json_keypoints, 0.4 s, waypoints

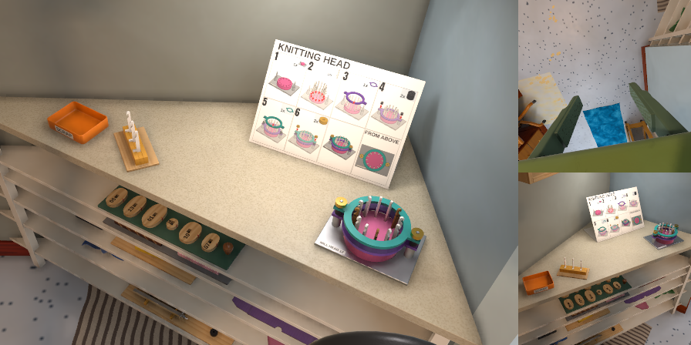R 950 -210 269, 0 0 -100, -1 100 0, 81. Camera 441 -204 1004, 4 72 -70, 100 -1 5
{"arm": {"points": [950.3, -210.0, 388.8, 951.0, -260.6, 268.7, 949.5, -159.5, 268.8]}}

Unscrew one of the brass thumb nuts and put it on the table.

{"arm": {"points": [899.2, -147.9, 389.6, 901.2, -174.9, 269.7, 897.7, -121.1, 269.6]}}
